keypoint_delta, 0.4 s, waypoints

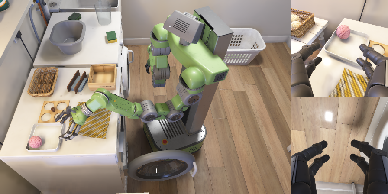R 63 1493 1444, -1 100 3, -98 0 -19, 50, tips 18 -33 146, 18 33 147, -18 33 147, -18 -33 146. L -399 976 556, -78 51 -35, -41 0 91, 86, tips 18 51 147, 18 -51 147, -18 -51 146, -18 51 147. Base. Camera 1914, 0 79 61, 100 0 0

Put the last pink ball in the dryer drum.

R500500500505500501496500499t500500500i500500500m500500500r500499501 L373484449504497523476497523t500500500i500500500m500500500r500501500 B500500500
